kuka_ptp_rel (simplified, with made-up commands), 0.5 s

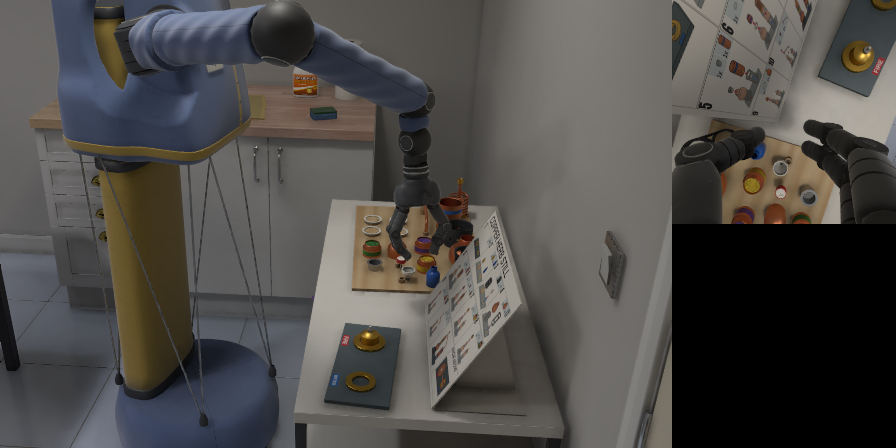R joints 107 34 -126 106 -66 -3 -49, 780 -243 155, 14 -14 -98, -87 -48 -6, 48, tips 0 -36 176, 15 35 178, -15 35 178. Torso joints 780. Base. Camera 1086 -1845 994, -28 86 -43, 95 32 2

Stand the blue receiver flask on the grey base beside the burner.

PTP_REL {A1 -1.98, A2 -4.23, A3 2.27, A4 -0.95, A5 -0.21, A6 -3.18, A7 -16.49}
GRIP(48.4)
